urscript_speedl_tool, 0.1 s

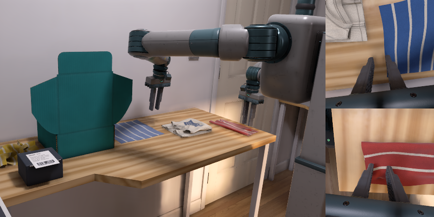R 474 495 1561, -1 100 1, -56 -1 83, 30. L -18 442 1563, -9 99 12, -78 0 -62, 27. Base. Camera 547, 2 27 96, 100 -6 0

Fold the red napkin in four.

speedl(in_tool([0.000, -0.030, 0.020, 0.03, 0.04, -0.24]), a=5) # right
rq_move(196) # right
speedl(in_tool([-0.093, 0.030, 0.051, 0.00, 0.00, 0.00]), a=5) # left
rq_move(201) # left
set_base([0.000, 0.000, 0.00])
